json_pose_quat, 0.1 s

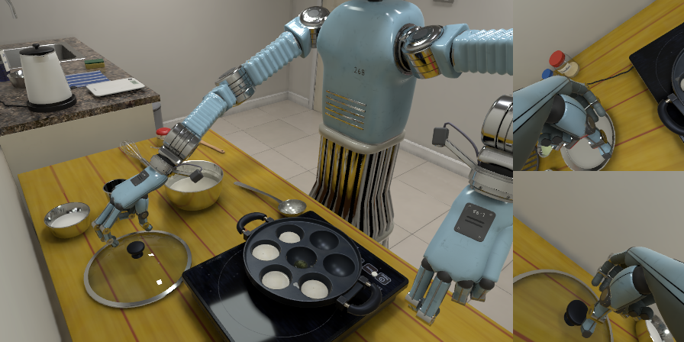R 746 -45 887, 0 0 -100, 100 0 0, 65, tips 16 48 128, 25 129 128, 7 130 128, -9 63 72, -20 61 63. L 461 520 1038, -47 -8 -88, -87 -15 47, 50, tips 14 -59 129, 25 -126 128, 7 -126 128, -10 -63 64, -21 -62 56. Camera 902 665 1458, -51 -69 -52, -81 59 0
{"right": {"position": [0.746, -0.045, 0.887], "rotation": [0.000, -0.709, -0.705, 0.000], "gripper": 0.065, "thumb": [0.016, 0.048, 0.128], "index": [0.025, 0.129, 0.128], "middle": [0.007, 0.130, 0.128], "ring": [-0.009, 0.063, 0.072], "little": [-0.020, 0.061, 0.063]}, "left": {"position": [0.461, 0.520, 1.038], "rotation": [0.188, 0.742, -0.624, -0.156], "gripper": 0.050, "thumb": [0.014, -0.059, 0.129], "index": [0.025, -0.126, 0.128], "middle": [0.007, -0.126, 0.128], "ring": [-0.010, -0.063, 0.064], "little": [-0.021, -0.062, 0.056]}}

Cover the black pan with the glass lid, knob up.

{"right": {"position": [0.745, -0.043, 0.882], "gripper": 0.066, "index": [0.025, 0.130, 0.128], "middle": [0.006, 0.130, 0.128]}, "left": {"thumb": [0.014, -0.060, 0.129], "ring": [-0.010, -0.063, 0.065], "little": [-0.021, -0.061, 0.057]}}
